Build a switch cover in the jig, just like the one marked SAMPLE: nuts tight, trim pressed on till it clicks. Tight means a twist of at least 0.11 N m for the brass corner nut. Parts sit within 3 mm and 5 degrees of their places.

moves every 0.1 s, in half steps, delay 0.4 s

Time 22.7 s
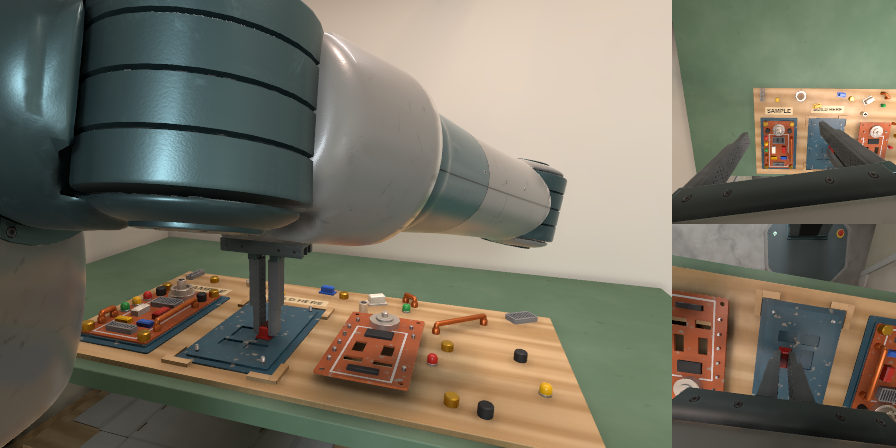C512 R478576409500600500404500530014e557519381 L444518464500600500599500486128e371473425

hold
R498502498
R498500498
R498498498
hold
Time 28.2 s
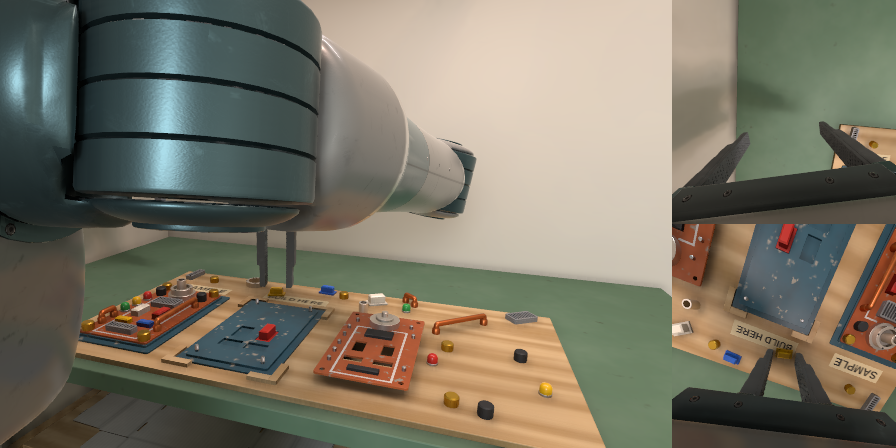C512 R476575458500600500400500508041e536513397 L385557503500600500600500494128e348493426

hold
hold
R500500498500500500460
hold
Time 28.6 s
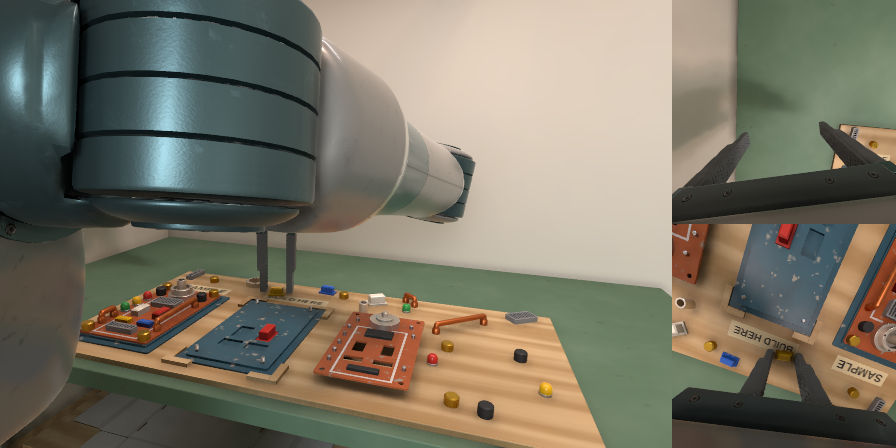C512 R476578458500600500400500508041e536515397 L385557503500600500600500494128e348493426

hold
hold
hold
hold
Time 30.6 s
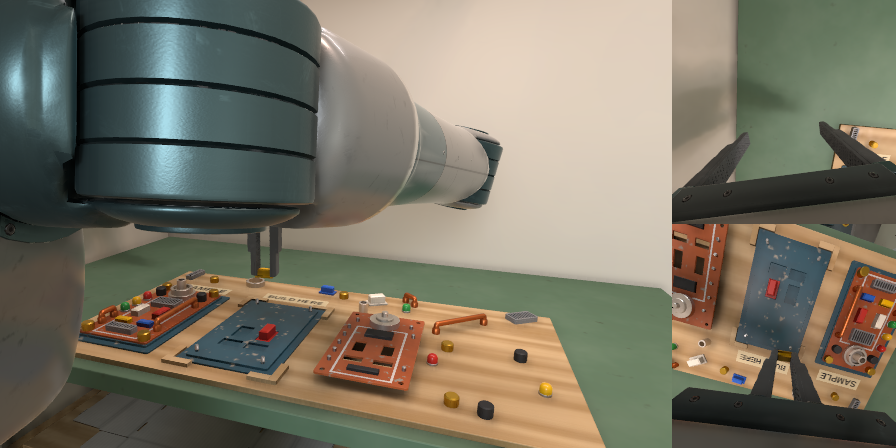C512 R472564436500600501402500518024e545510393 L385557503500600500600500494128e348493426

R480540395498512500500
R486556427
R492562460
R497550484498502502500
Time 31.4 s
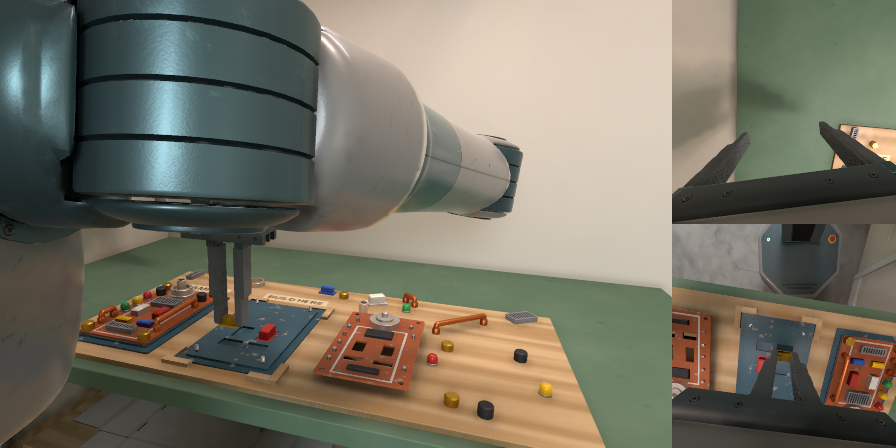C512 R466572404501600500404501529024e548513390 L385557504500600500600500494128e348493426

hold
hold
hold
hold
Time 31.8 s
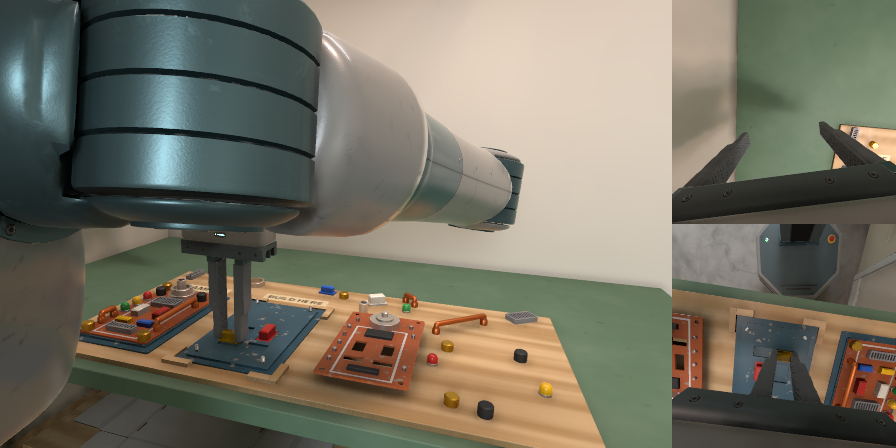C512 R466576403500600500405500530024e549516389 L385557504500600500600500494128e348493426

hold
R500502498
R500504500
R500506500
R500506500
R500506498
R500506498
hold
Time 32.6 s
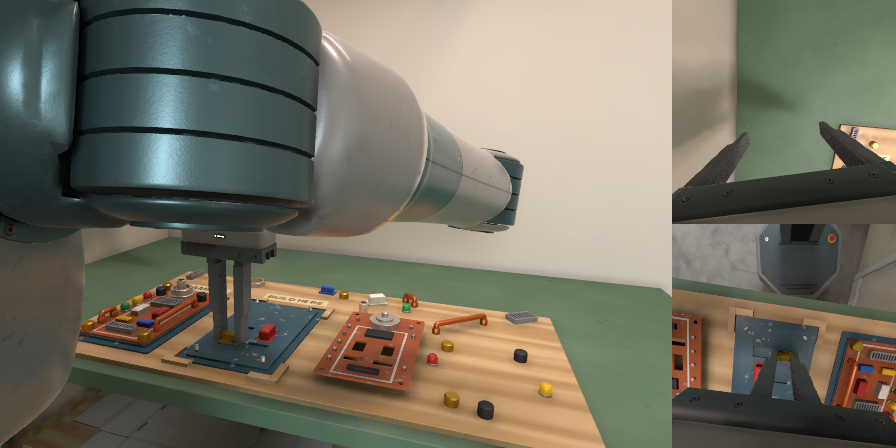C512 R466577403500600500405500530024e549516389 L385557504500600500600500494128e348493426

hold
hold
R500500498500500500515
R500496498500500500507
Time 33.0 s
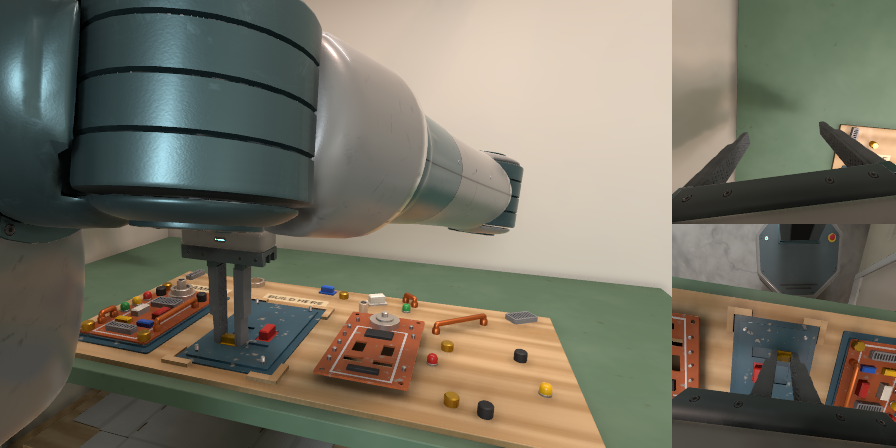C512 R466578404500600500405500530024e549517389 L385557504500600500600500494128e348493426

R500478498
R502458500500502500500
R515426509500514500500
R533412522500528500500
R563428544500540500500
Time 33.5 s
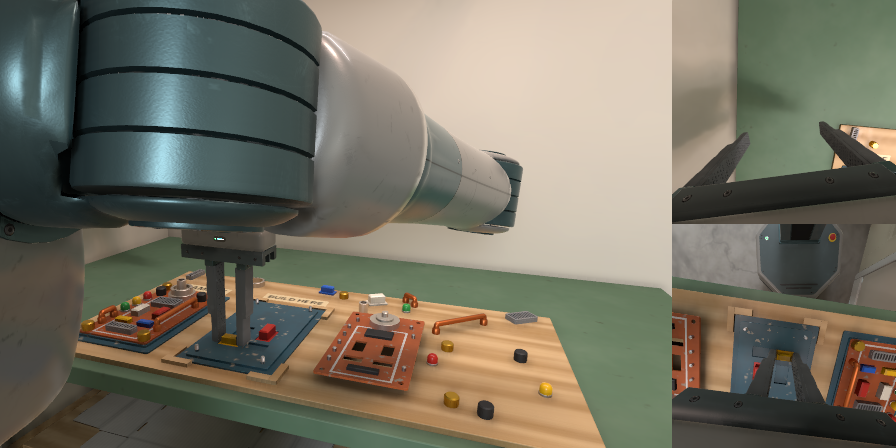C512 R466578404500600500405500530031e548517389 L385557504500600500600500494128e348493426

R586458563500544500500
R603484576500546500500
R609496580500546500500
R609500582502548500500e546490457
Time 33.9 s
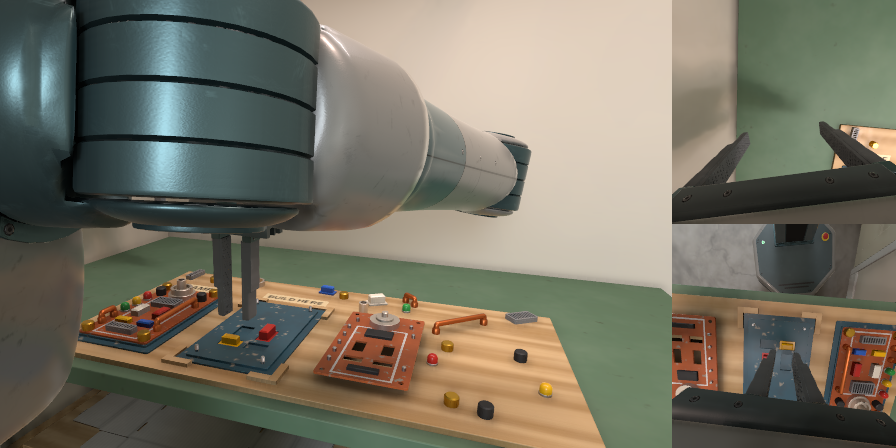C512 R470565407500600500409500542031e552509388 L385557504500600500600500494128e348493426

R609500582502548498500
R609500582502548498500
R609500582502546498500
R609500582502546498500
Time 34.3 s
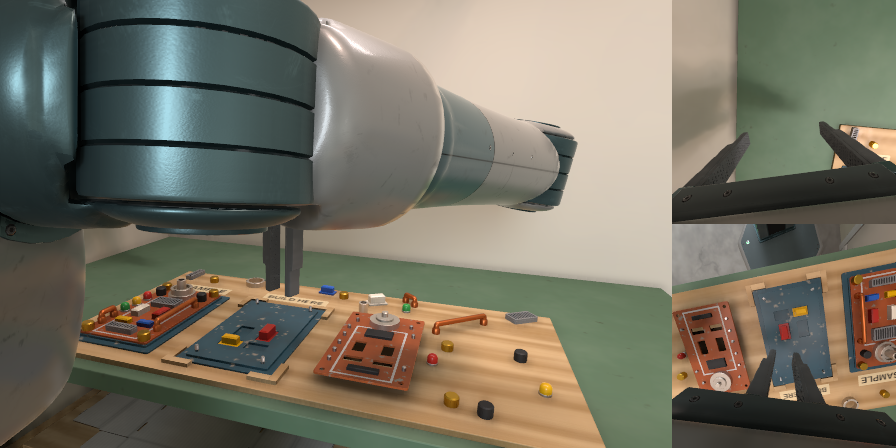C512 R488563421499600499424500565031e561507380 L385557504500600500600500494128e348493426

R609502582502546498500
R607510580502548498500
R599524574502546500500
R571540552502538500500
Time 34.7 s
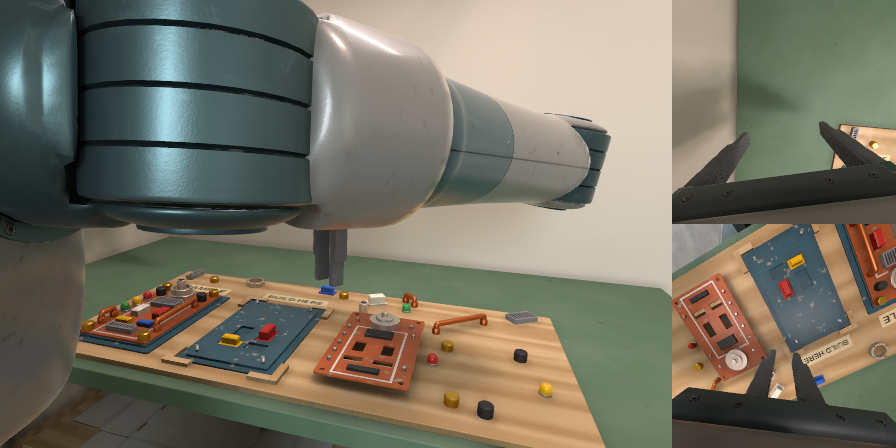C512 R506563435500600499445501583031e566506375 L385557504500600500600500494128e348493426

R540552530502526498500
R515546511502514498500
R502532502
R500518500
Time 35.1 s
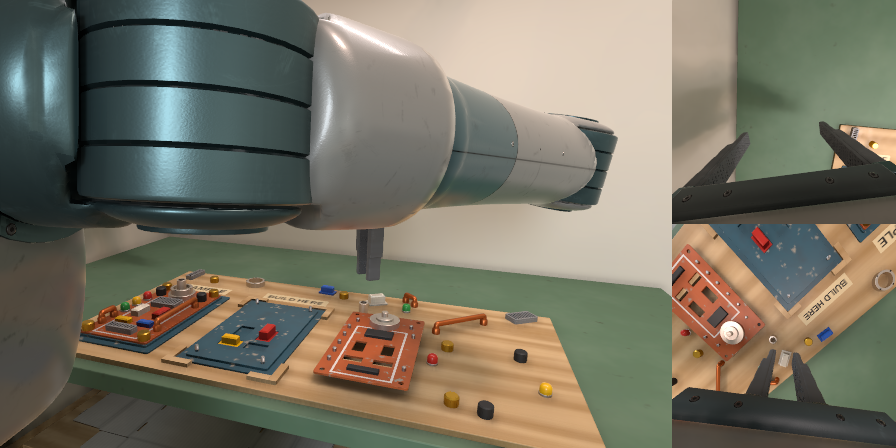C512 R523567448499600499469501595031e566507375 L385557504500600500600500494128e348493426

hold
R498502498
hold
hold
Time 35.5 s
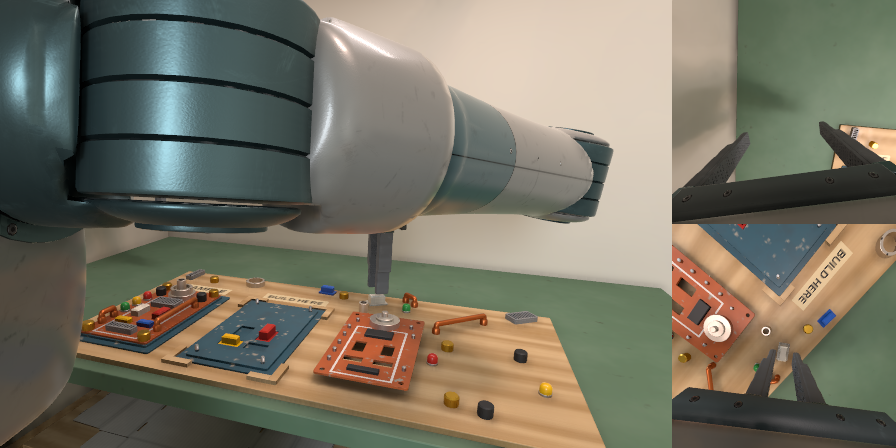C512 R525574450500600499475501597031e566510375 L385557504500600500600500494128e348493426

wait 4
R498498498
hold
hold
R498508496
R500516494502502500500
R500522492
R500520494
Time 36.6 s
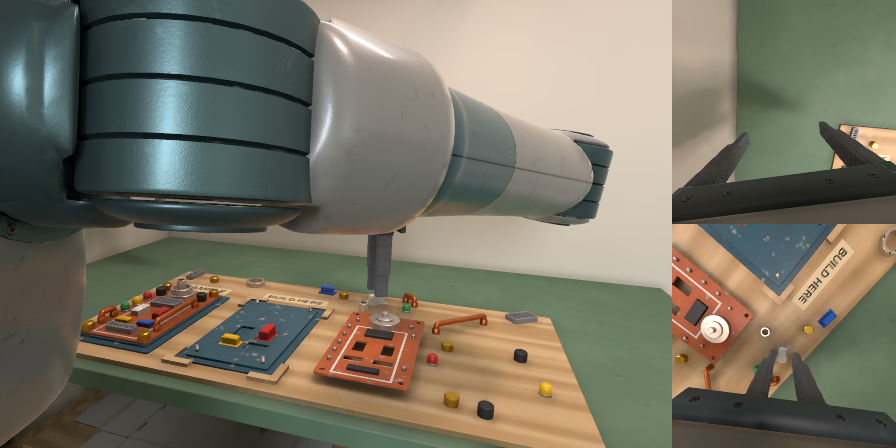C512 R525574450500600500475500597031e566510375 L385557504500600500600500494128e348493426

hold
R498506498
hold
R500498498500500500470
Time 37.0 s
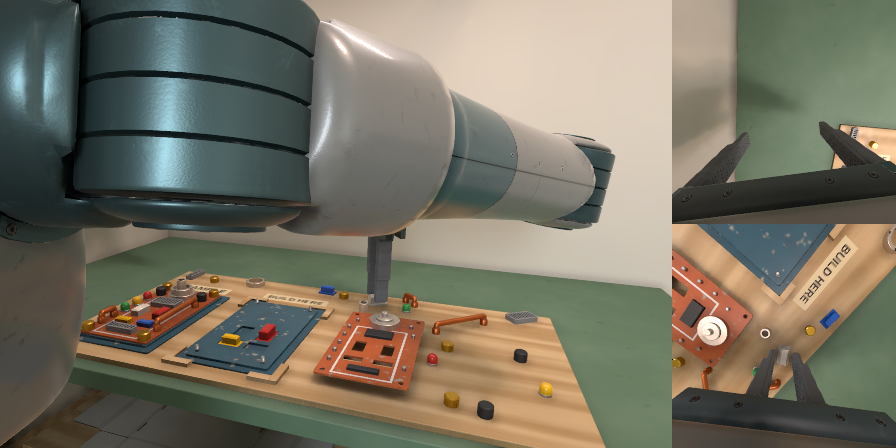C512 R525578449500600500476500597031e566512374 L385557504500600500600500494128e348493426

hold
hold
hold
hold
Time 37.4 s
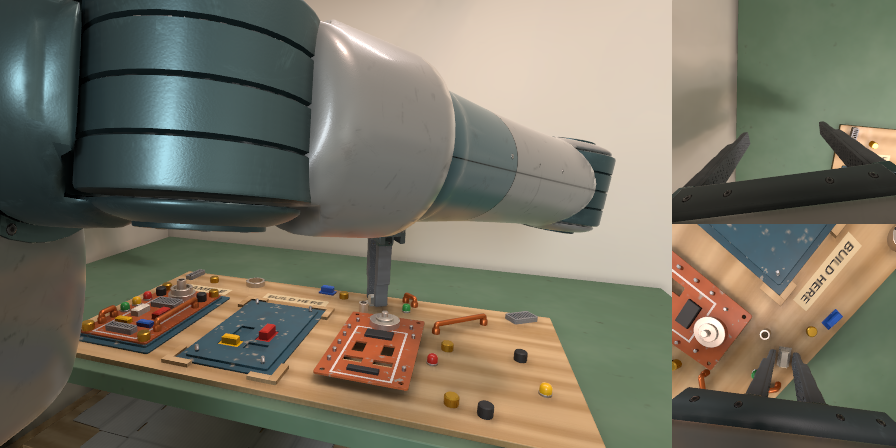C512 R525579449500600500476500597014e566512374 L385557504500600500600500494128e348493426

R498500498
hold
R498502498
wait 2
R498480498500498500500
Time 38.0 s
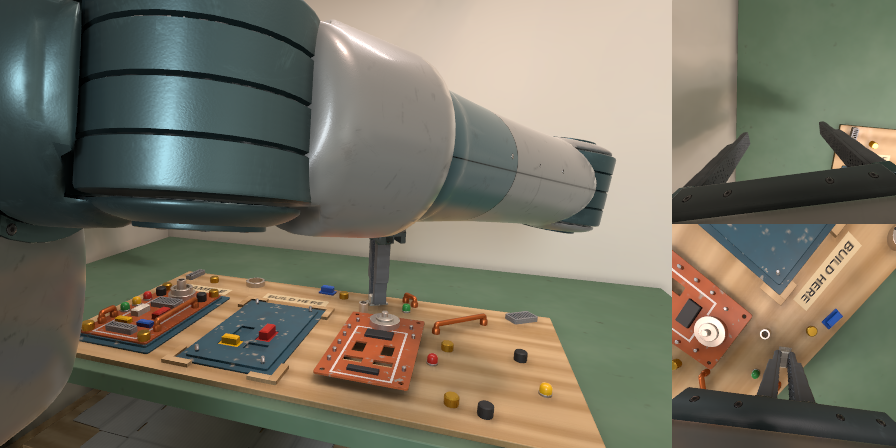C512 R525579449500600500476500597014e566512374 L385557504500600500600500494128e348493426

R496456498500494500500
R487424491500480500500
R471408480500466500500
R442426461500458498500
R415456445498454498500
R396484434498452500500
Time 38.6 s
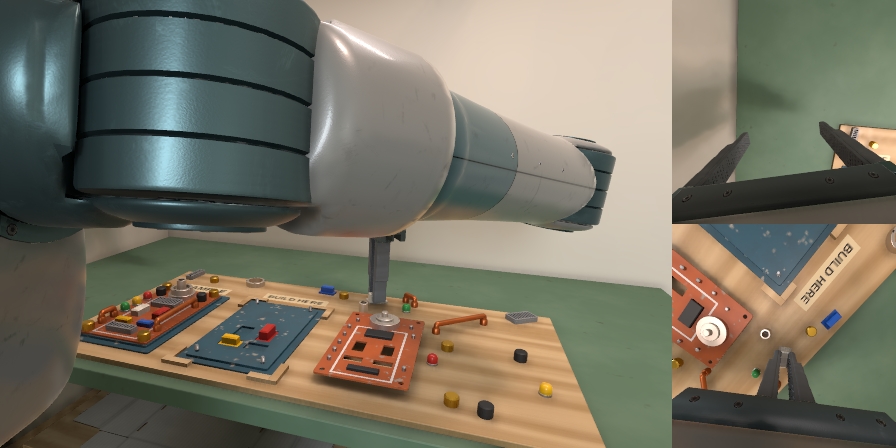C512 R525575449500600500474500596014e566510374 L385557504500600500600500494128e348493426

R392494428498452500500
R390498428498452502500
R390498428498452500500e472504530
R388500428498452500500e468502534
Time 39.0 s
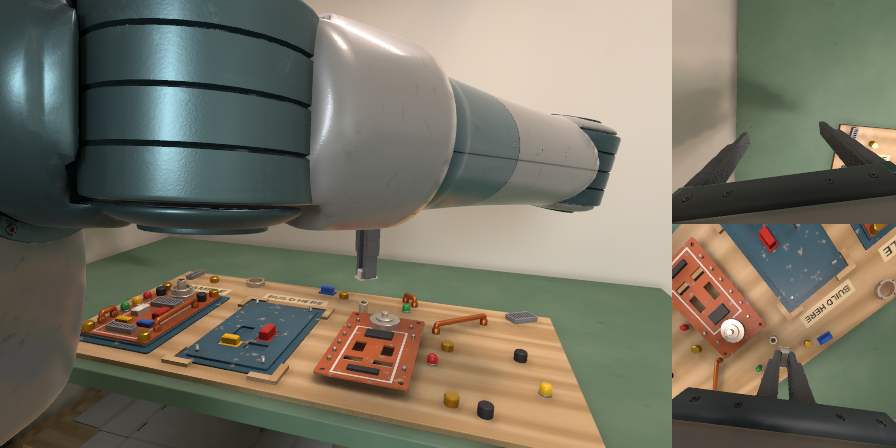C512 R517564444501600501454499589014e566506375 L385557503500600500600500494128e348493426

R390498428498454500500
R387498426498454502500
R392502428498452502500
R398520434498452502500
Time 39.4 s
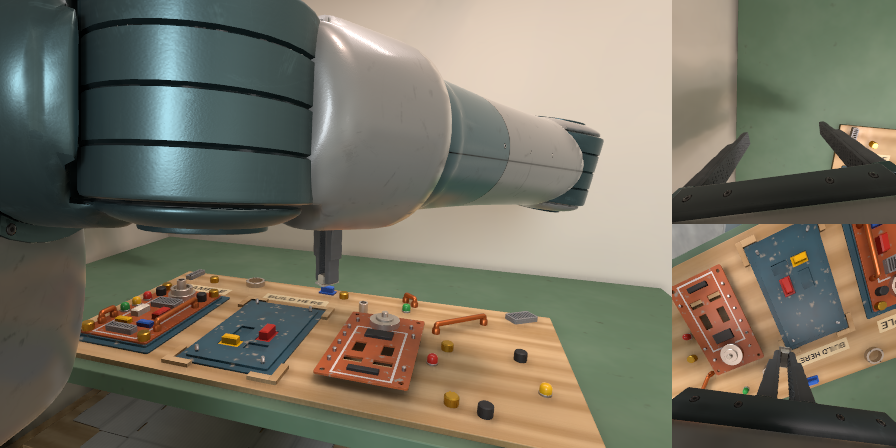C512 R496564431501600501428500570014e562506379 L385557504500600500600500494128e348493426

R412540441498456500500
R440556459500468500500
R469560478500480500500
R489548491
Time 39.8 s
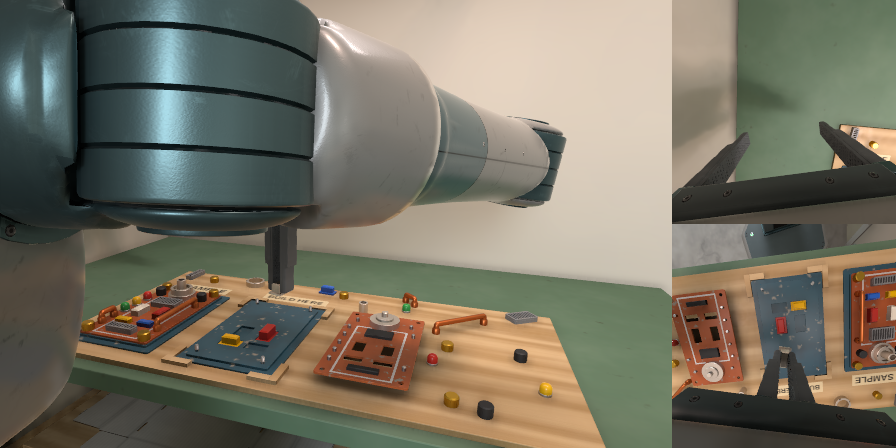C512 R478564419500600500412500547014e554508386 L385557504500600500600500494128e348493426

R498530496
R500514498
hold
hold
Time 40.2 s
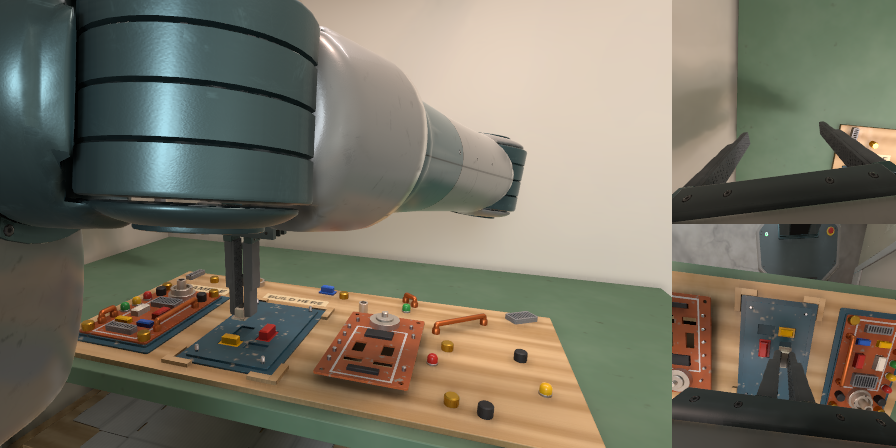C512 R468573412501600500405501530014e549514389 L385557504500600500600500494128e348493426

hold
hold
hold
R502498498
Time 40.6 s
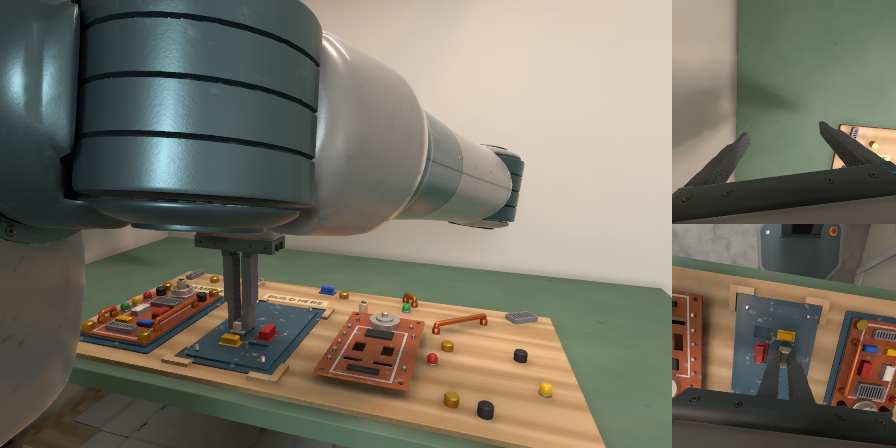C512 R468576412501600500405501530014e549515389 L385557504500600500600500494128e348493426

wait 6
R500502500
R500504500
R500506498
R500506498
R500506498
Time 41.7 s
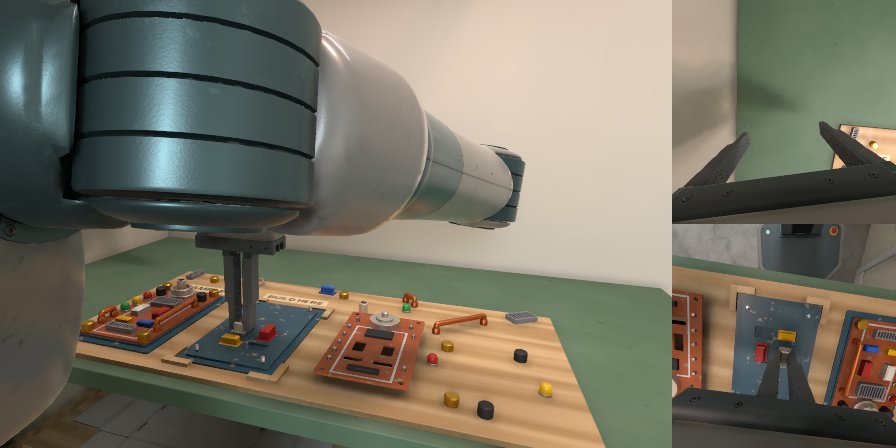C512 R468576412501600500405501530014e549515389 L385557504500600500600500494128e348493426

R500506498
hold
hold
R500500498500500500515
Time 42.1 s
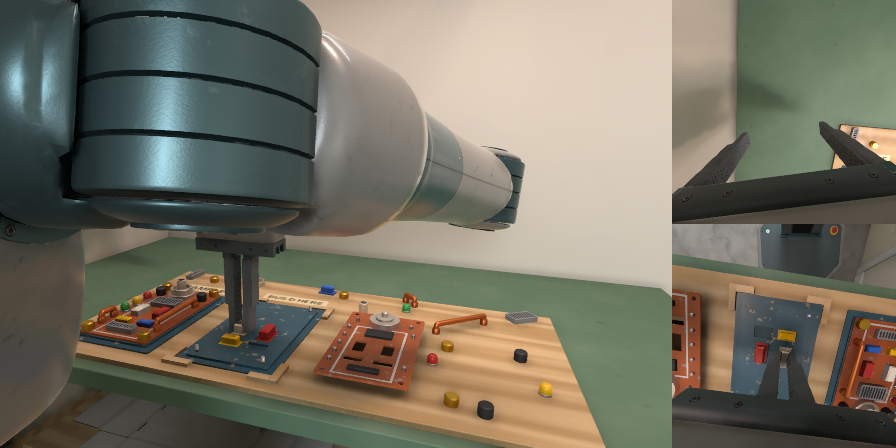C512 R468577413501600500405501530014e549516389 L385557504500600500600500494128e348493426

R500500498500500500507
R500498498
R500482498
R502460500500504500500
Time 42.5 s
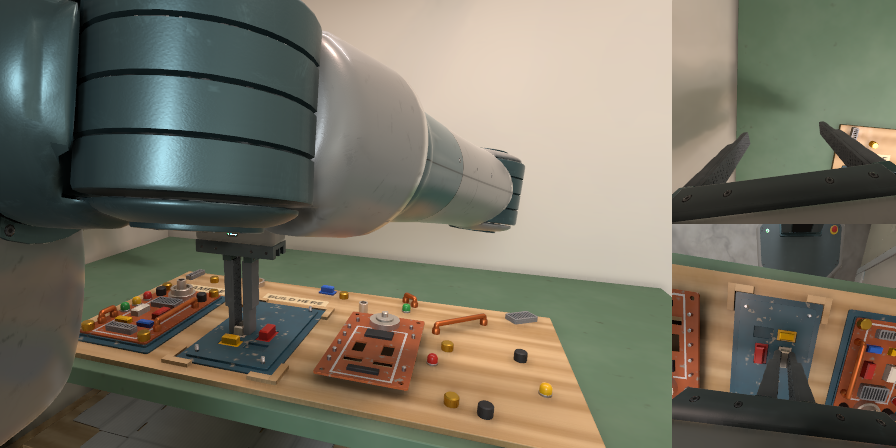C512 R468578413501600500405500530016e549516389 L385557504500600500600500494128e348493426

R509428512500526500500
R520412527500550500500
R539426556500572500500
R557456581500584500507
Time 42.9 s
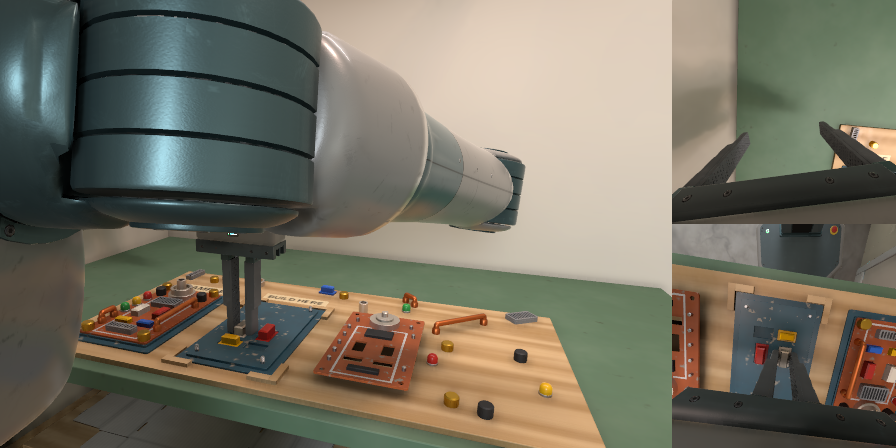C512 R468577413500600500405500530021e549515389 L385557504500600500600500494128e348493426

R570482598500588500500
R574494606502590500500
R576498608502590500500e504492498
R574500608502590500500e498494502
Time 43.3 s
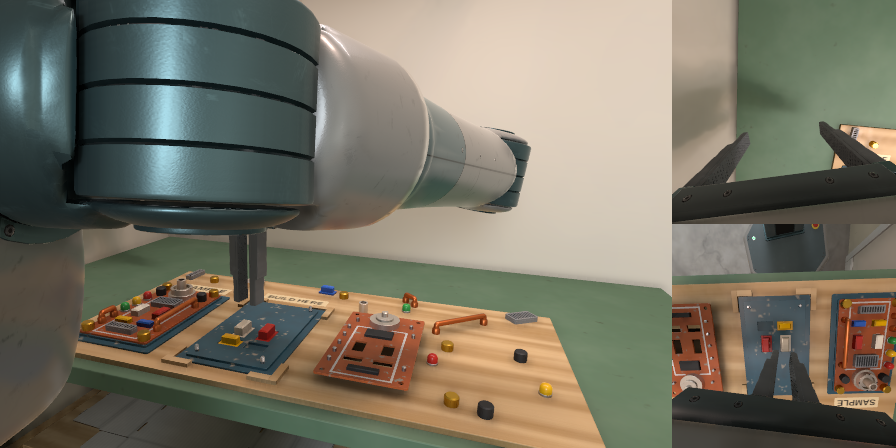C512 R472564419500600500417500556021e551508389 L385557503500600500600500494128e348493426

R574502608502590500500e490490509
R574504608502590498500e481496515
R572516606502590498500
R566530596502586498500
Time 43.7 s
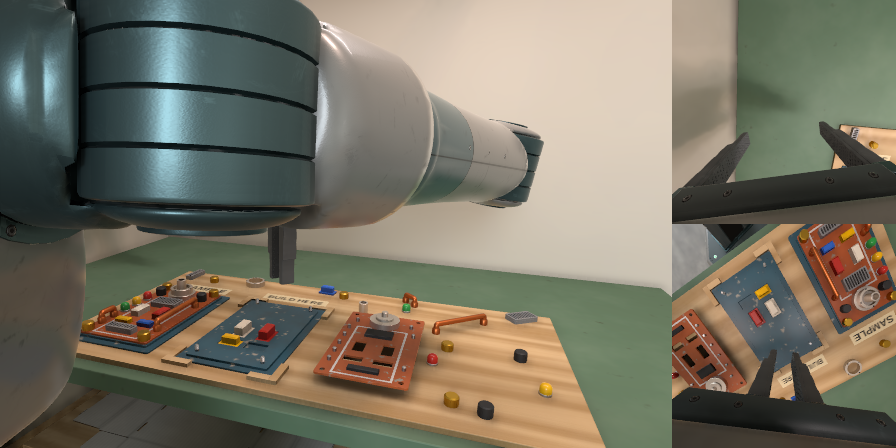C512 R485563437500600499458501591028e552507387 L385557504500600500600500494128e348493426

R546546567504570498500
R524554535504550498500
R511548511
R502534502
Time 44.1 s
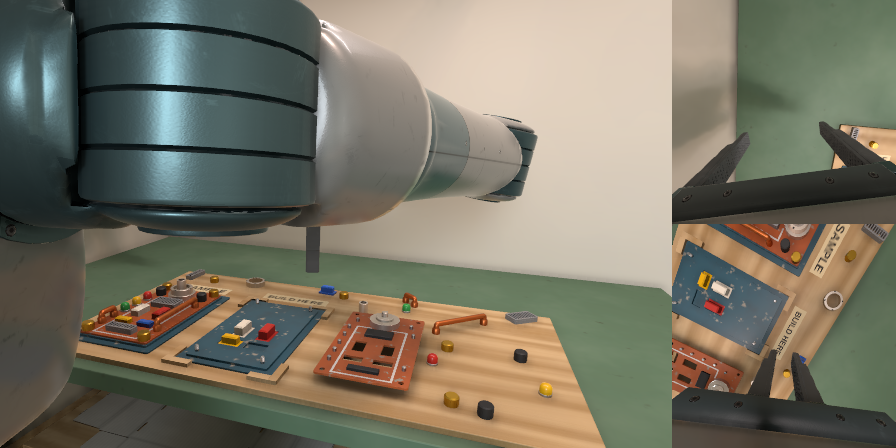C512 R497565455500600498510502600028e549506390 L385557504500600500600500494128e348493426

R500518500502502500500
hold
hold
hold
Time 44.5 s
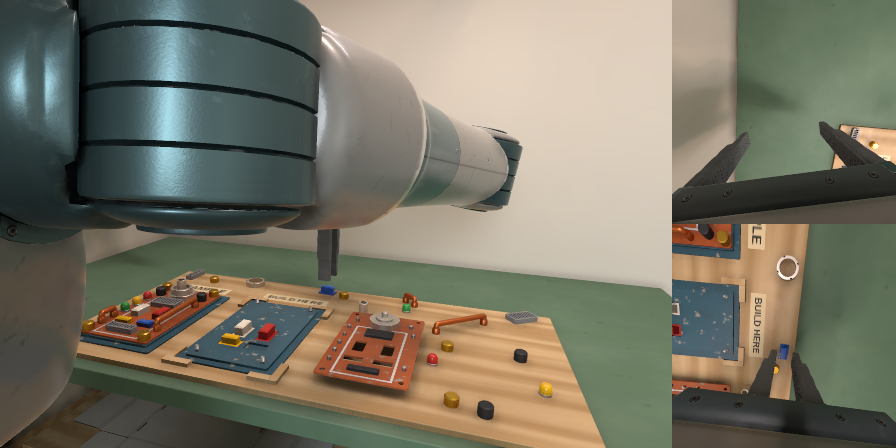C512 R501573462500600499537501593028e548510391 L385557504500600500600500494128e348493426

hold
hold
R500508494
R502516492
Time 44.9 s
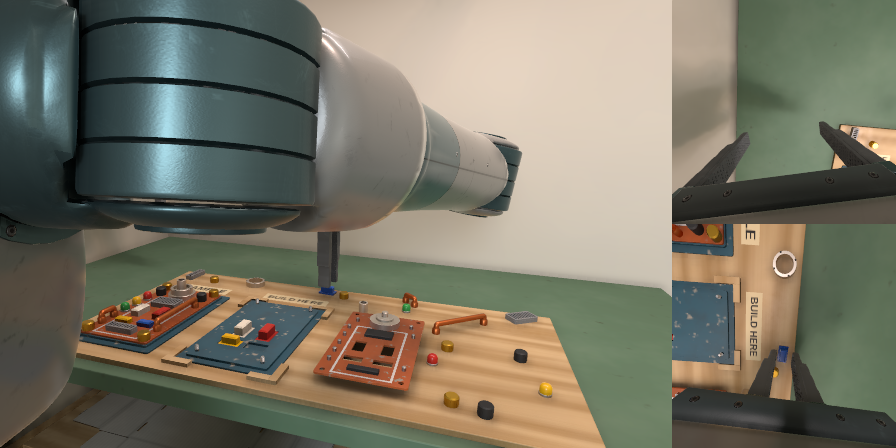C512 R501575462500600500537500593028e548511390 L385557504500600500600500494128e348493426

R502520492
R502516496
hold
R500504498
R498500498
R498498498500502500473
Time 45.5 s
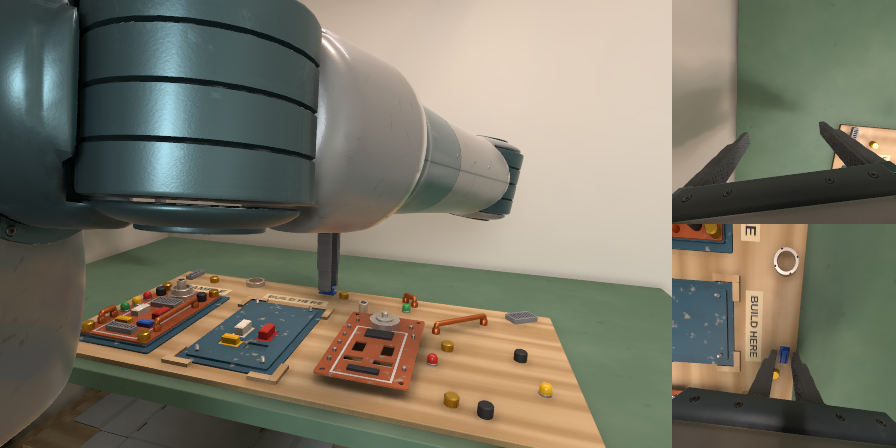C512 R502578462500600500537500593028e548513390 L385557504500600500600500494128e348493426

hold
R500498498
hold
hold
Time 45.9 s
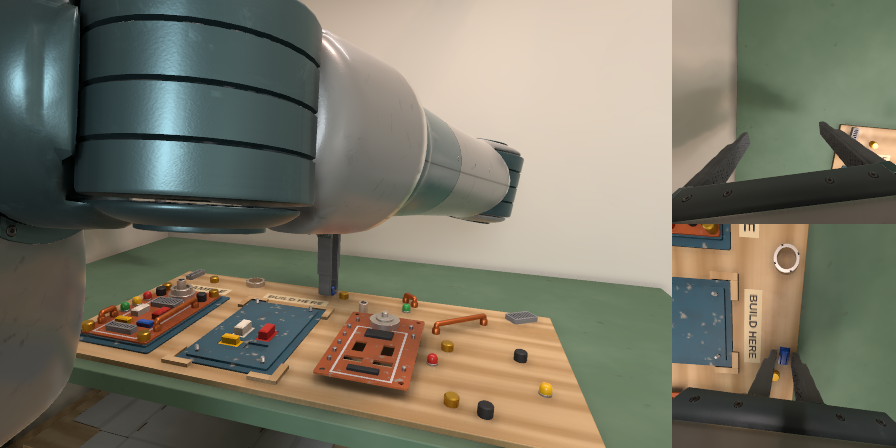C512 R502579462500600500537500593027e548513390 L385557504500600500600500494128e348493426

R500500498
R500502498
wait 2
R500482498
R500460496
R493426484502498500500
R486408467500496500500
R474424437500496500500
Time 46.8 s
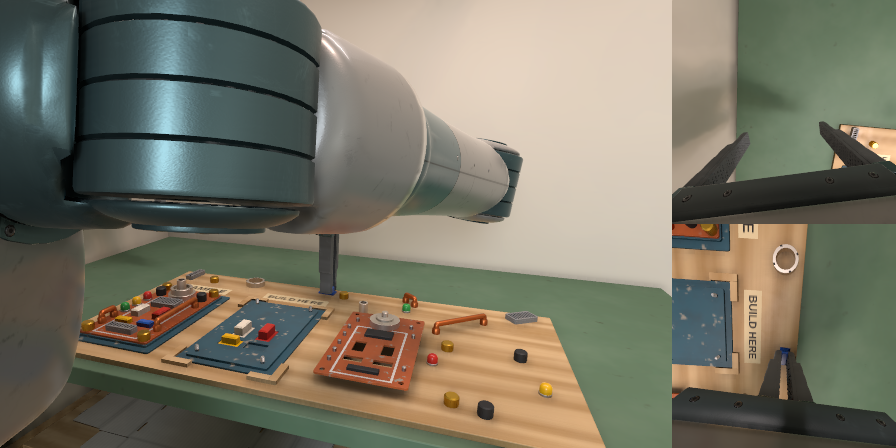C512 R502579462500600500538500593011e548513390 L385557504500600500600500494128e348493426

R463454410498496500500
R453482389498496500500
R449494381498496500500
R449498379498496500500
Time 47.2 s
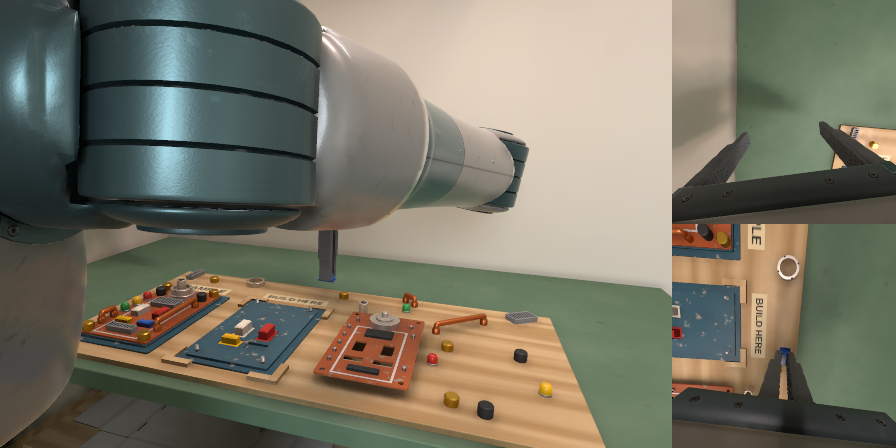C512 R500567459500600501537499593011e551507389 L385557504500600500600500494128e348493426

R447500379498496500500
R449500379498496500500
R447500379498496500500
R447500379496496500500
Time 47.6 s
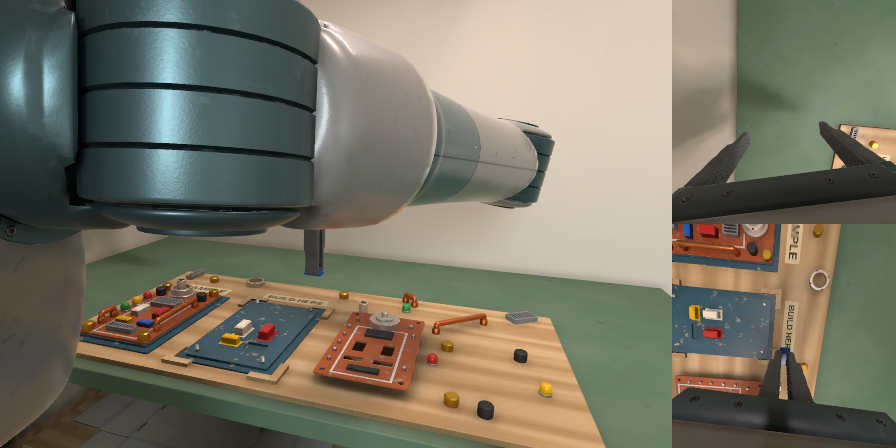C512 R493564441500600501535499594011e556508384 L385557504500600500600500494128e348493426

R447504379496496502500
R451520387496496502500
R458540402498496500500
R472556434498496500500e492536500
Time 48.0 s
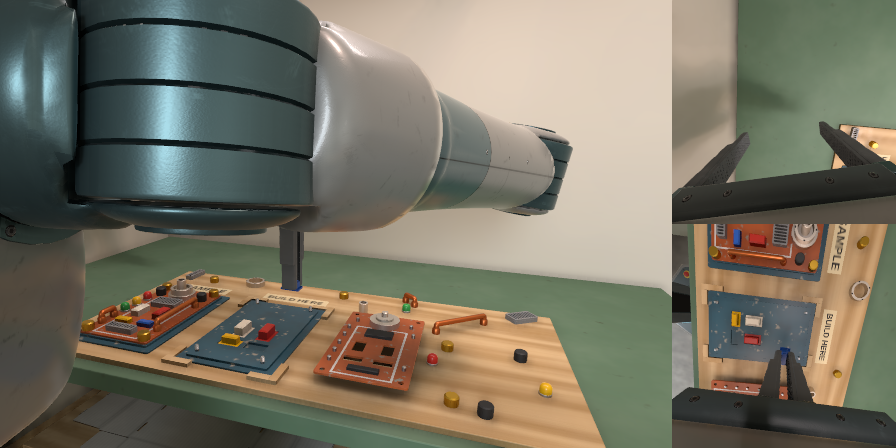C512 R484564421501600502532498595011e559509382 L385557504500600500600500494128e348493426

R484562463
R493550486
R498532494
R500514498
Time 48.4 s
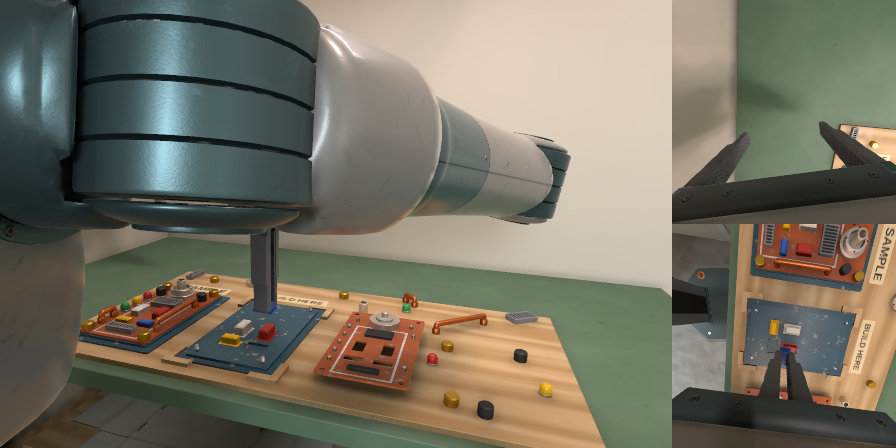C512 R477568403501600501530499595011e557514382 L385557503500600500600500494128e348493426

hold
hold
R498500498
hold
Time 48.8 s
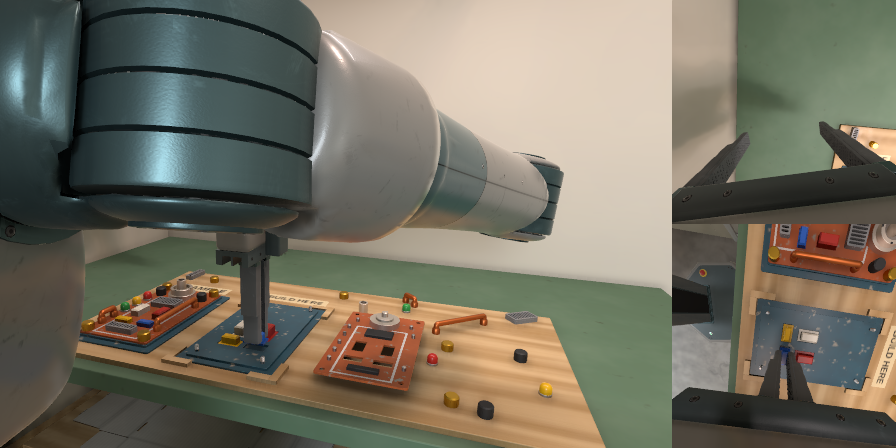C512 R475576400500600500529500596011e557518381 L385557504500600500600500494128e348493426

hold
R500498498
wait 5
R500500498
R500502498500502500500
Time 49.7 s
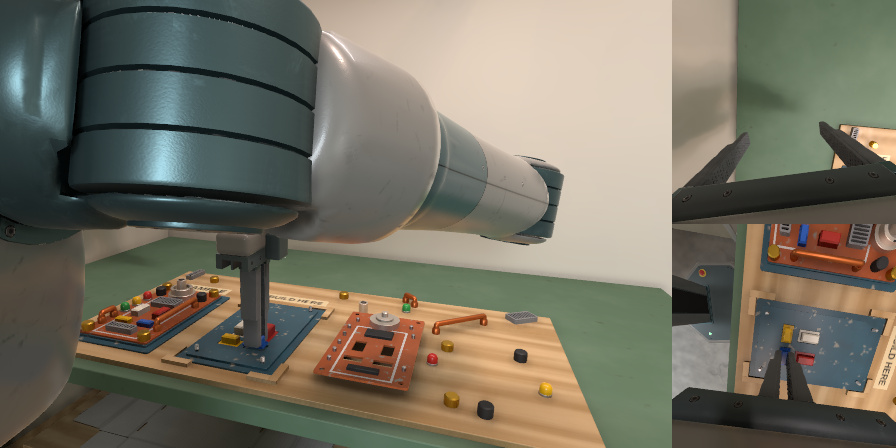C512 R475576400500600500529500596011e557518381 L385557504500600500600500494128e348493426

R500504496
R500506496
R500506498
R500506498
R500504498
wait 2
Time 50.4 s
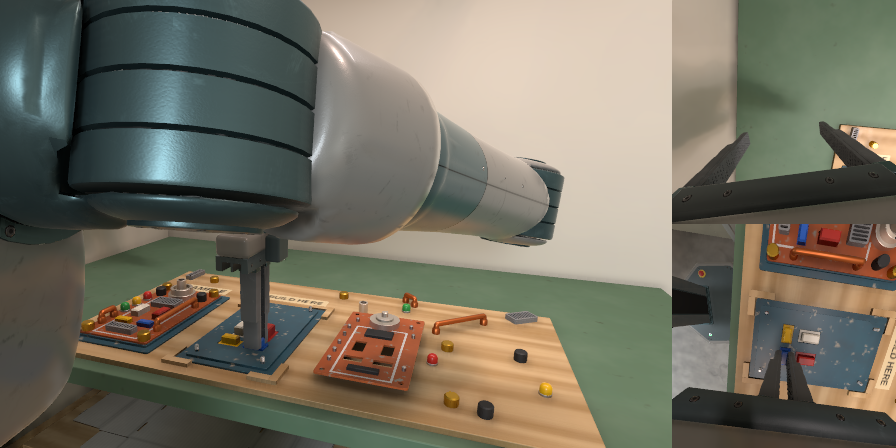C512 R475577400500600500530500595011e557519381 L385557504500600500600500494128e348493426

R500500498500500500515
R500500498500500500504
R500492498
R500476498
R506448500500486500500
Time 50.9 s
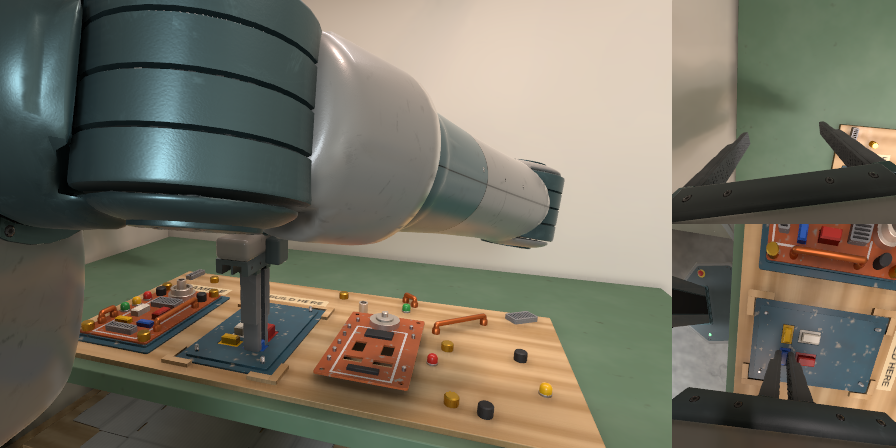C512 R475578400500600500530500595011e557519381 L385557504500600500600500494128e348493426

R514422499500460500500
R538418504500434500500
R571438508500412500500
R599464510500404500540
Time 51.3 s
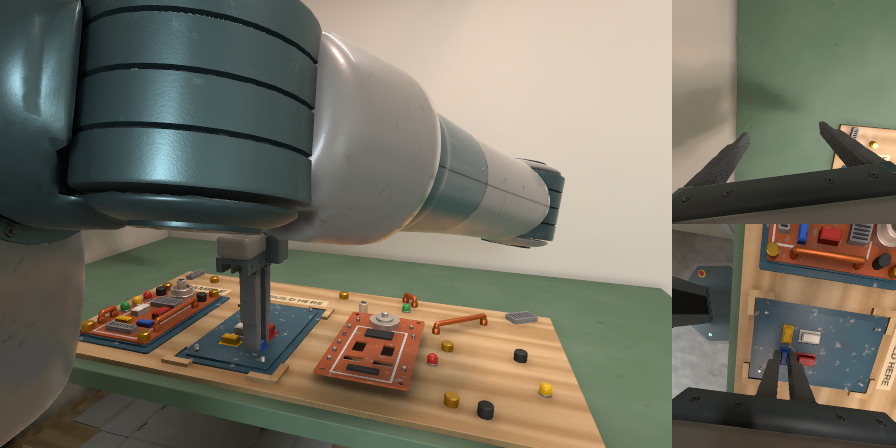C512 R476576400500600500530500595015e558517381 L385557504500600500600500494128e348493426

R611486514500400500540
R615496513500400500539e569486414
R615500513500400498500
R615500513500400498500
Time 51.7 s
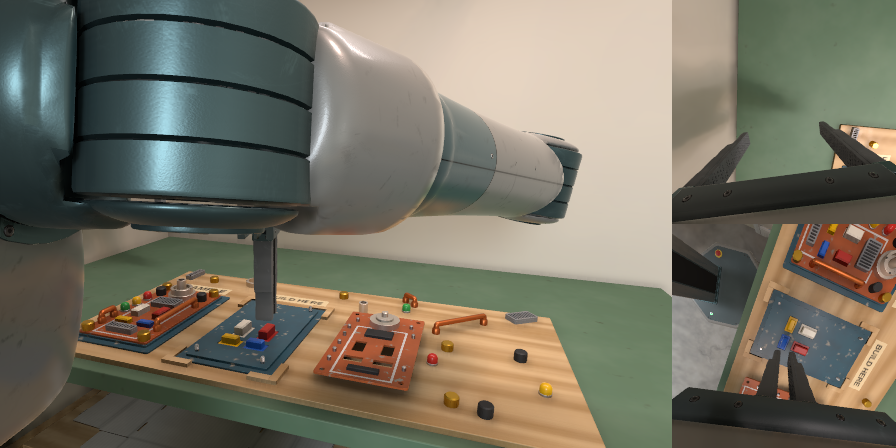C512 R483564401500600500491500600015e565509375 L385557504500600500600500494128e348493426

R613502515502400498500
R605508514502406500500
R583520509500426498500
R556528505500450498500
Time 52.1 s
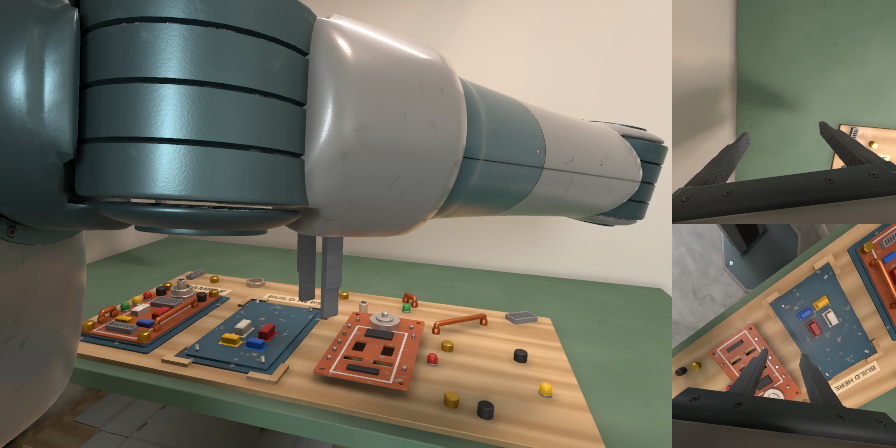C512 R503563404500600500437500578059e577507360 L385557504500600500600500494128e348493426

R528528502500474498500
R510520501
R500512500
hold
